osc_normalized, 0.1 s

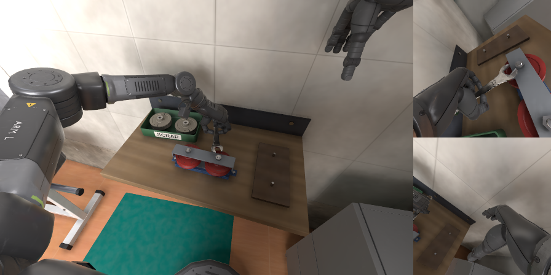R 473 -160 1264, 0 0 -100, 100 0 0, 96, tips 15 -12 123, 21 106 124, 4 106 125, -13 107 122, -28 104 102. L 533 84 941, 1 -2 -100, -20 98 -2, 5, tips 18 -32 106, 18 -60 107, 6 -45 63, -10 -42 56, -22 -42 51. Base. Head 14 46. Camera 82 -2 1415, 66 18 -73, 24 -97 -2

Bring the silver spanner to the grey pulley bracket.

[0.000, 0.000, 0.000, 0.000, 0.000, 0.000, -1.00, 0.000, 0.000, 0.000, 0.000, 0.000, 0.000, 0.000, 0.000, 0.000, 0.000, 0.000, 0.000, 0.000, 0.000, 0.000, 0.003, -0.006, 0.006, 0.003, -0.014, -0.028, 1.00, 0.000, 0.000, 0.000, 0.000, 0.000, 0.000, 0.000, 0.000, 0.000, 0.000, 0.000, 0.000, 0.000, 0.000, 0.000, 0.000, 0.000, 0.000, 0.000, 0.000]
